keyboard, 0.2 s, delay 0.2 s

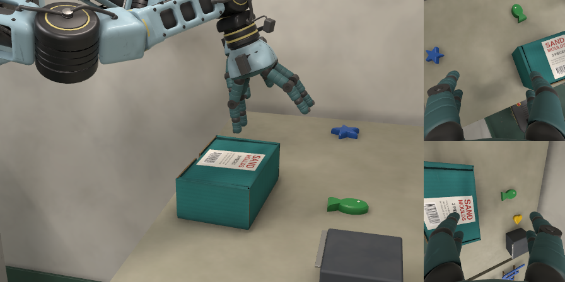R 104 384 1060, 36 92 -12, 87 -38 -31, 112, tips 19 -65 131, 19 66 131, -19 66 131, -19 -65 131. L 95 405 1286, 33 91 -27, -63 0 -77, 112, tips 19 66 131, 19 -66 131, -19 -66 131, -19 66 131. Base. Camera 1346, 0 38 92, 100 1 0

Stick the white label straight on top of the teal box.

R> r1
